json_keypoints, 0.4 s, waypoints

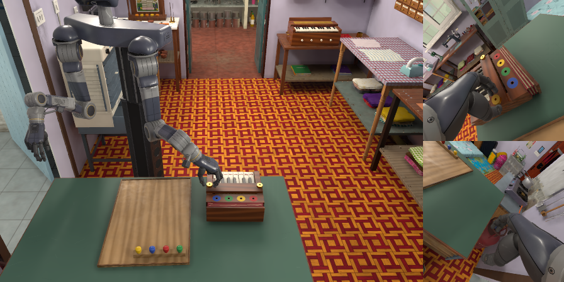R 440 -118 998, 0 0 -100, 86 50 0, 64, tips 15 7 125, 24 86 125, 6 86 125, -10 40 66, -22 39 59. L 268 602 943, 0 0 -100, 42 -91 0, 29, tips 15 -25 124, 24 -69 125, 6 -69 125, -10 -40 66, -22 -39 59. Base. Camera 1244 1050 1890, -75 -34 -56, -41 91 0
{"right": {"points": [439.7, -118.1, 1117.7, 403.5, -139.1, 997.7, 475.9, -97.0, 997.7], "thumb": [15.2, 7.3, 124.5], "index": [23.7, 86.1, 125.5], "middle": [6.5, 86.2, 125.4], "ring": [-10.0, 40.0, 65.6], "little": [-21.7, 39.4, 59.3]}, "left": {"points": [267.8, 601.8, 1062.8, 278.7, 580.0, 942.7, 258.1, 624.5, 942.8], "thumb": [15.5, -25.0, 124.4], "index": [23.5, -68.9, 125.4], "middle": [6.0, -69.0, 125.0], "ring": [-10.2, -39.9, 66.2], "little": [-21.6, -39.0, 59.5]}, "base": [0.0, 0.0, 0.000]}

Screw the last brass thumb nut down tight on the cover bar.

{"right": {"points": [439.8, -117.9, 1117.7, 403.4, -138.9, 997.7, 476.1, -96.7, 997.7], "thumb": [15.2, 7.6, 124.5], "index": [23.7, 86.0, 125.5], "middle": [6.4, 86.3, 125.4], "ring": [-10.1, 40.0, 65.4], "little": [-21.4, 39.5, 59.3]}, "left": {"points": [268.8, 604.0, 1060.7, 291.8, 596.9, 940.6, 245.0, 611.7, 940.8], "thumb": [15.5, -24.7, 124.4], "index": [24.0, -68.7, 125.4], "middle": [6.5, -69.3, 124.9], "ring": [-10.2, -39.8, 66.2], "little": [-21.5, -39.3, 59.4]}, "base": [0.1, 0.0, 0.000]}
